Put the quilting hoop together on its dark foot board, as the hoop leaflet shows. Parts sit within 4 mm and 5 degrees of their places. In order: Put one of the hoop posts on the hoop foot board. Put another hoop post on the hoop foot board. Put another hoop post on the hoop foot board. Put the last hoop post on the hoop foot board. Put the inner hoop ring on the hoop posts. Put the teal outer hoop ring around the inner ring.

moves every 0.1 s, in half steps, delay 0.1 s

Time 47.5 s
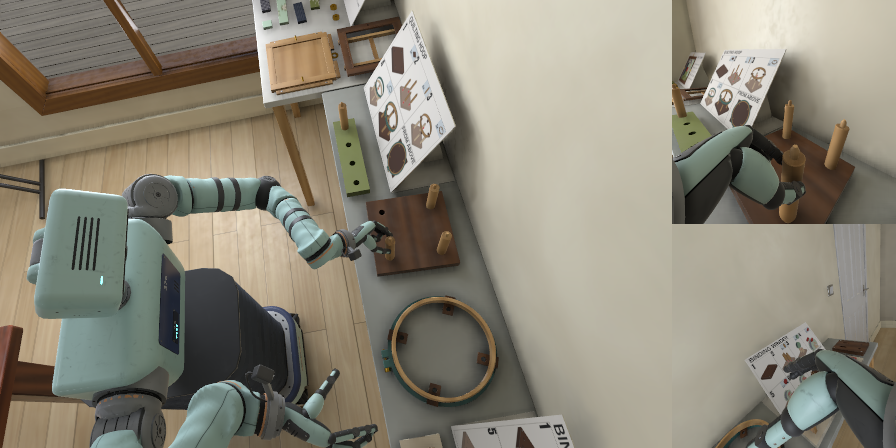C564 R487672250571549551557503418081t513490603i518589604m503590605e406635186 L507733342572565477470500405011t514478604i513447605m506462553e425732383

L499506498503500500500
L499508498503500500500
L497504500
L497502500t501491498i501510497
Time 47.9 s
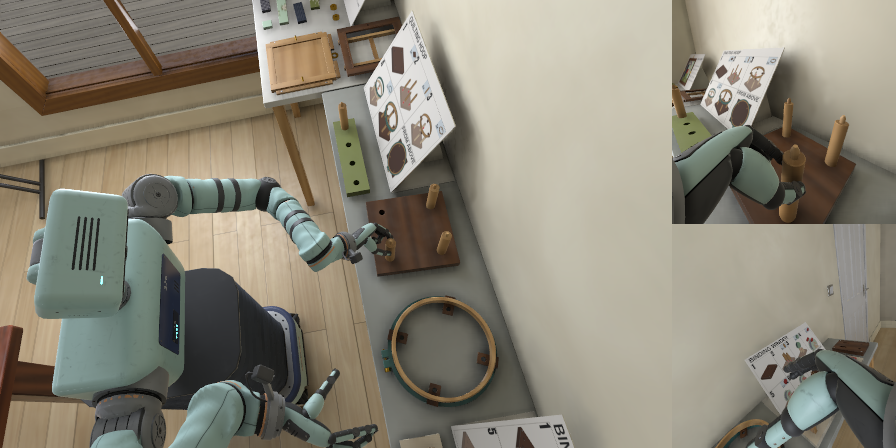C564 R487672250571549551557503418081t513490603i518589604m503590605e406635186 L508735341571567478470501405011t514478604i513447605m506462553e425732382

Lt500497499i500503499
Lt500501500i500499500
Lt500501500i500499500
Lt500502500i500498500
Lt500502500i500498500
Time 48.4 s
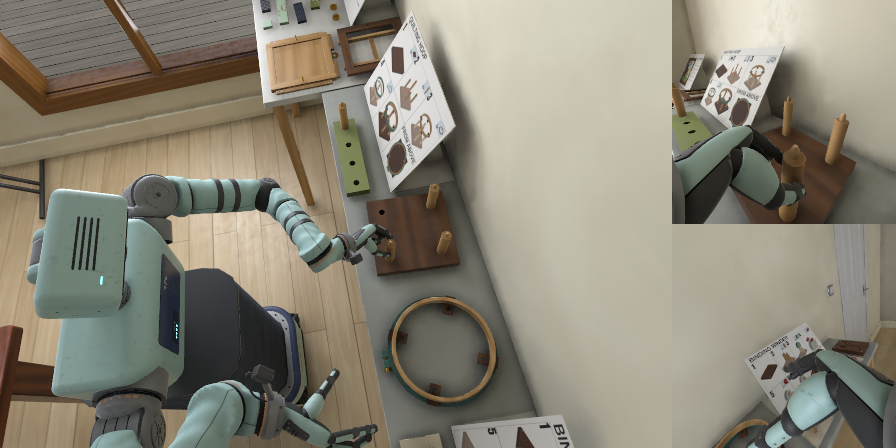C564 R487672250571549551557503418081t513490603i518589604m503590605e406635186 L508736341571567478470501405014t514480604i513445605m506462553e425733382

Lt500506500i500493500m500500501
Lt499508500i500490500m500501505
Lt499506500m500502506
Lm500501506
Lm499500505
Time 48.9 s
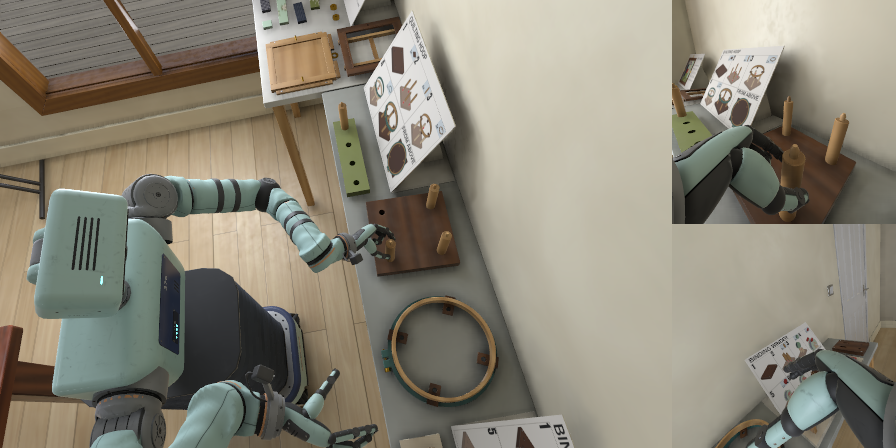C564 R487672250571549551557503418081t513490603i518589604m503590605e406635186 L508736341571567478470501405024t513487604i513436605m506463557e425733382

hold
hold
Lm500500501
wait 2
L481480508
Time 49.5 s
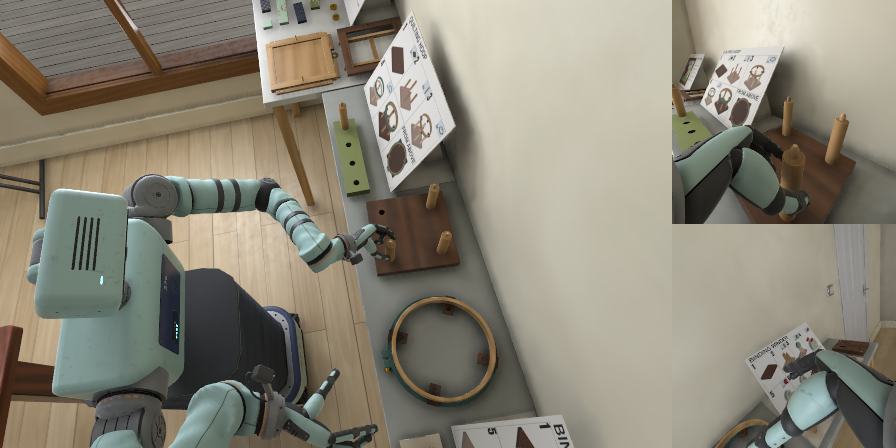C564 R487672250571549551557503418081t513490603i518589604m503590605e406635186 L508736341571567478470501405026t513488604i513434605m505463562e425733382

L461464519500496500500
L450460543500488500500
L448466570500480500500
L455478588500476500500
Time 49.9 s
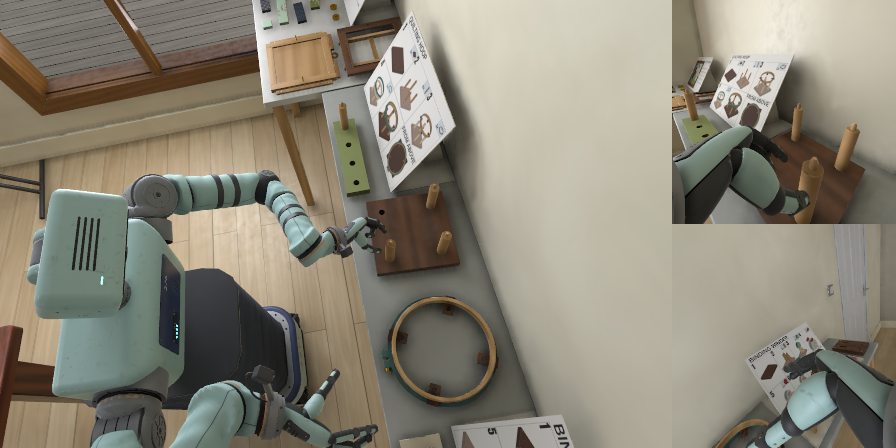C564 R487672250571549551557503418081t513490603i518589604m503590605e406635185 L501730346572566481474501404026t513488604i513434605m505463562e424729388

L462490600500476500500
L466494604500478500500
L466494604500476500500
L466494604500476500500e453480556
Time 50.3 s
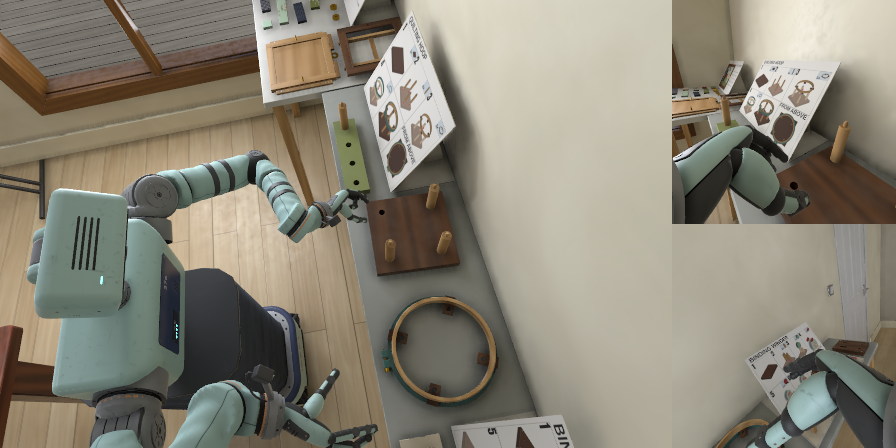C564 R487672250571549551557503418081t513490603i518589604m503590605e407635185 L492727367575566493490501401026t513488604i513434605m505463562e416725402

L466492604500476500500e449482551
L466492602500476500500
L466494602500478500500
L466494602500478500500
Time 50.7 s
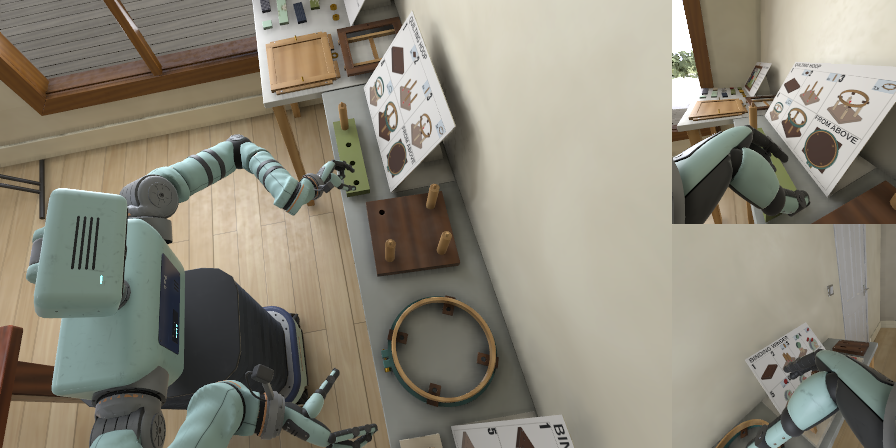C564 R487672250571549551557503418081t513490603i518589604m503590605e406635185 L484726390575566506508500400026t513488604i513434605m505463562e404722413

L466494602502476499500
L467494603502476499500
L467494603500476500500
L466494602500476500500
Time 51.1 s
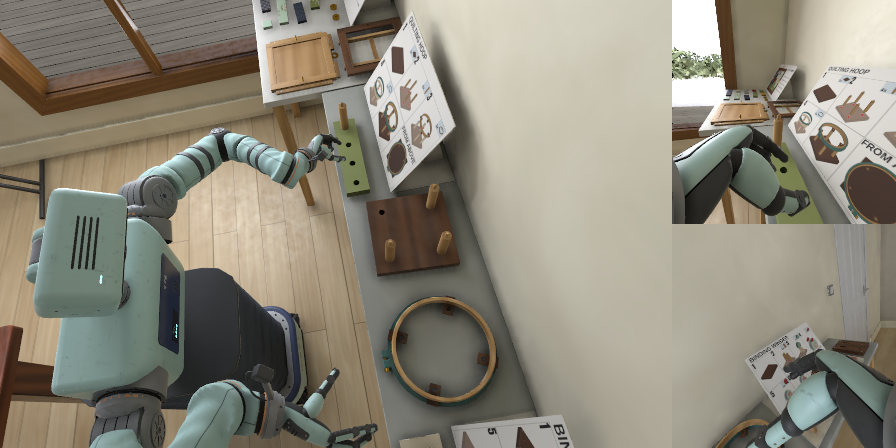C564 R487672250571549551557503418081t513490603i518589604m503590605e407635186 L477725413573566518524500403026t513488604i513434605m505463562e391722419

L468494600502478499500
L470496603502480499500
L475500600500480500500
L488506574500480500500
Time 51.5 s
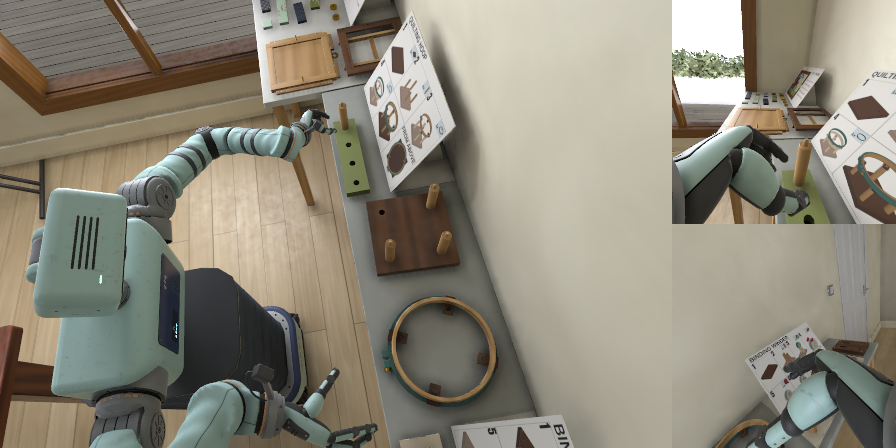C564 R487672250571549551557503418081t513490603i518589604m503590605e407635186 L469724436570565529539499408026t513488604i513434605m505463562e382723421

L498508545503482500500
L502504522503488500500
hold
hold
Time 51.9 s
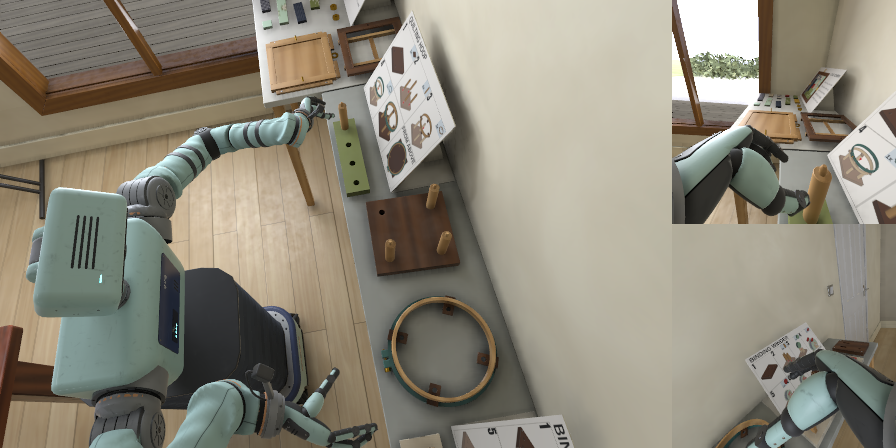C564 R487672250571549551557503418081t513490603i518589604m503590605e407635186 L468726448565566538550500413026t513488604i513434605m505463562e382723420

hold
hold
L499498498
L500498497
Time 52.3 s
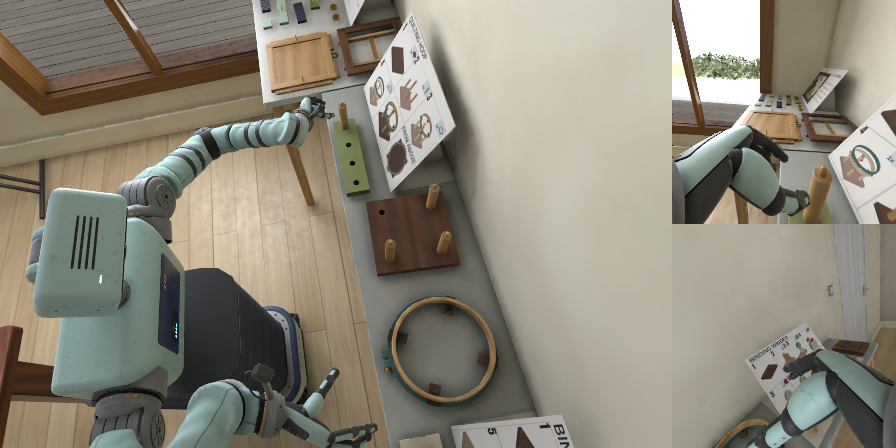C564 R487672250571549551557503418081t513490603i518589604m503590605e407635186 L468726448565565538550500413026t513488604i513434605m505463562e382723420

hold
L497496497
hold
hold
L512510506e512506496
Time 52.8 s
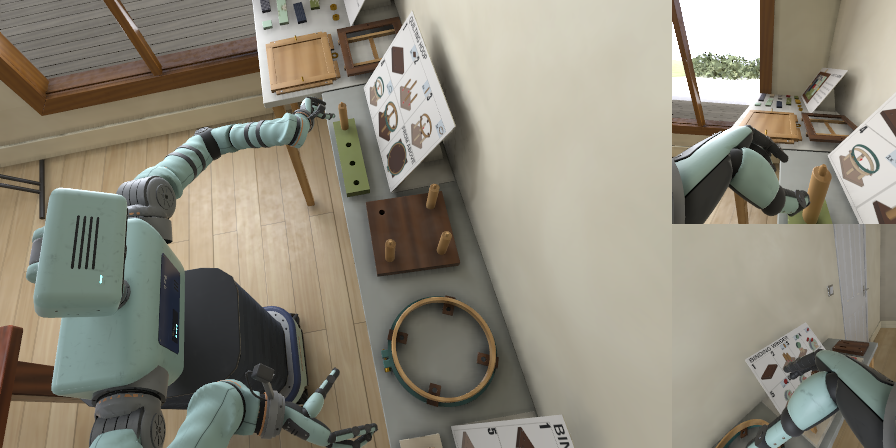C564 R487672250571549551557503418081t513490603i518589604m503590605e407635186 L468726447565565538550500413026t513488604i513434605m505463562e382723420

L527524511e522516485
L533530515e525522480
L530528515
L526526513
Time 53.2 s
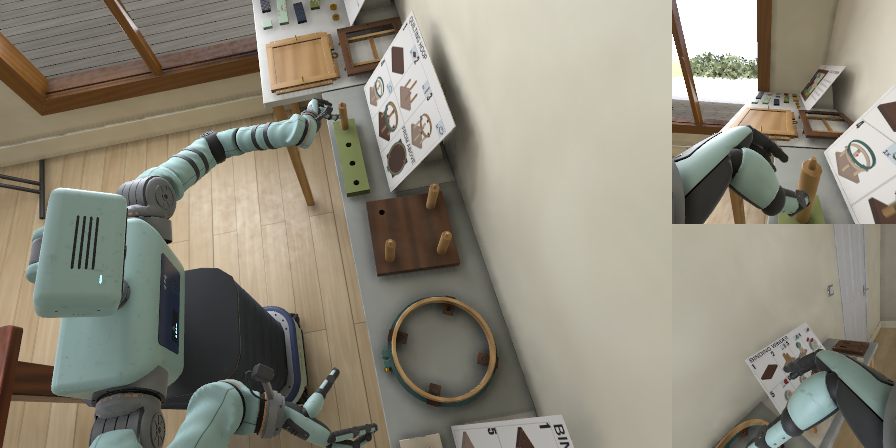C564 R487672250571549551557503418081t513490603i518589604m503590605e407635186 L473731450565566538550500413026t513488604i513434605m505463562e386726418

L522518511
L509510505
hold
L499496498
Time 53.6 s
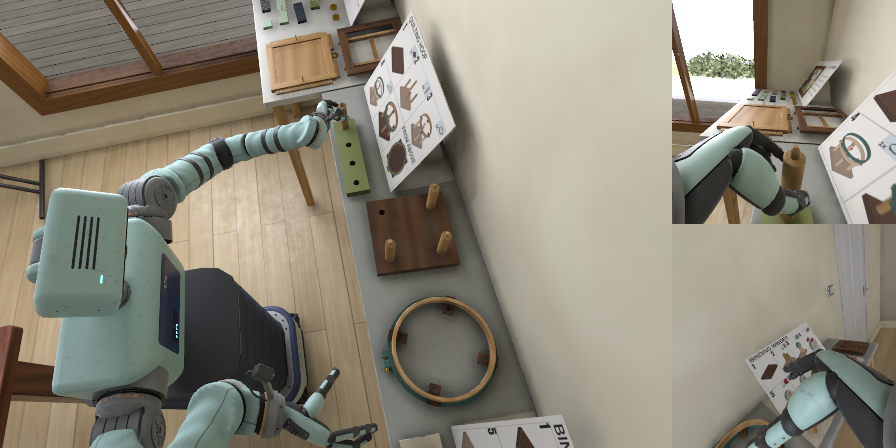C564 R487672250571549551557503418081t513490603i518589604m503590605e407635186 L478736453565566538550500413026t513488604i513434605m505463562e390729415

Lt500497500i500503500
Lt500495500i500505500
hold
Lt500496500i500505500
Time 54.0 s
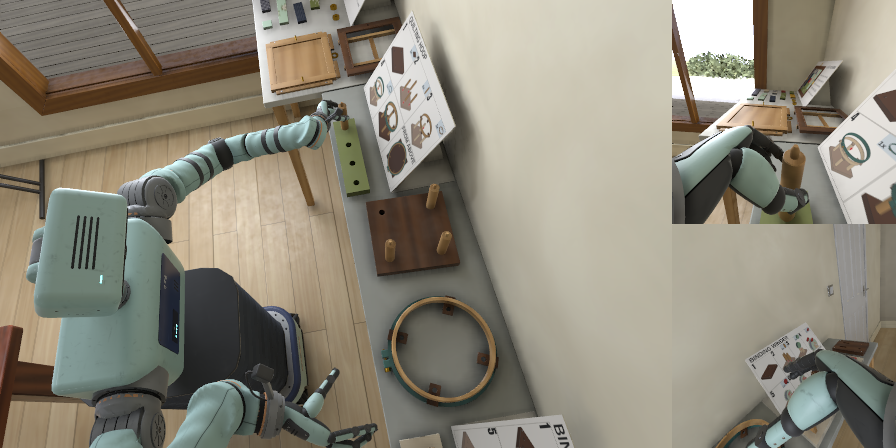C564 R487672250571549551557503418081t513490603i518589604m503590605e407635186 L478736453565565538550500413022t513485604i513437605m505463562e390729415

Lt500496500i500505500
L497496500i500505500
Lt500496500i500505500
Lt500496500i500505500
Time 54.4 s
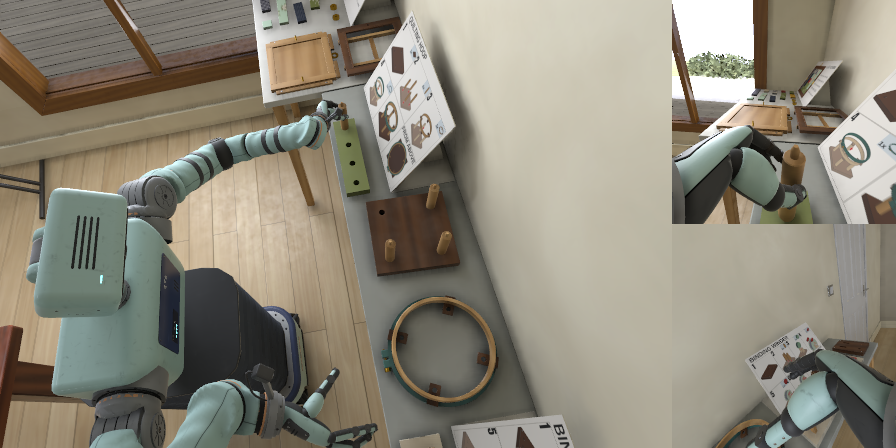C564 R487672250571549551557503418081t513490603i518589604m503590605e407635186 L478736453565565538550500413015t513481604i513442606m505463562e390729415

Lt500496500i500505500
Lt500501500
Lt500497499i500505498
Lt500491498i501509497m500500498
Lt501486497i502511496m500500497
